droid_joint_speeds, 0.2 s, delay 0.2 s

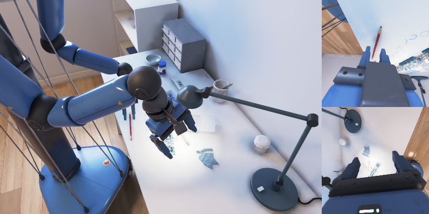R joints -16 25 97 2 -99 -139, 624 -57 1070, 38 14 -92, -36 -89 -28, 94. L joints 14 -25 101 25 -70 99, 299 178 787, 21 -36 -91, 86 51 -1, 30. Torso joints 785. Camera 727 -425 1591, -28 64 -71, 92 40 0

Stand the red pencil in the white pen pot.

[0.00, 0.00, 0.00, 0.00, 0.00, 0.00, 0.00, 0.00, 0.01, -0.01, -0.02, -0.01, -0.01, 0.68, 0.000]
